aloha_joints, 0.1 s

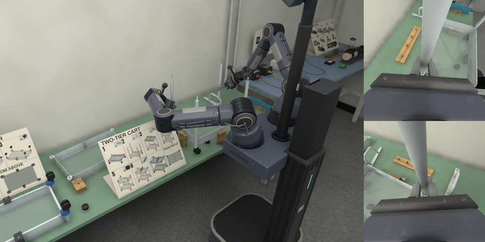R joints 4 48 -15 104 118 30 21, 598 -200 922, 68 38 -62, 49 -87 0, 17. L joints 51 80 73 73 133 -58 -71, 602 183 922, 19 -75 -63, -97 -24 0, 18. Torso joints 585. Base. Camera -612 1062 1791, 66 -51 -55, -62 -79 -1
[0.893, 1.403, 1.266, 1.268, 2.323, -1.020, -1.243, 0.16, 0.069, 0.832, -0.261, 1.820, 2.064, 0.523, 0.372, 0.16, 0.585, 0.000, 0.000, 0.000]

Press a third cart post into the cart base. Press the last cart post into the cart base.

[0.896, 1.411, 1.263, 1.268, 2.319, -1.016, -1.250, 0.00, 0.070, 0.845, -0.265, 1.820, 2.078, 0.533, 0.357, 0.01, 0.585, 0.000, 0.000, 0.000]
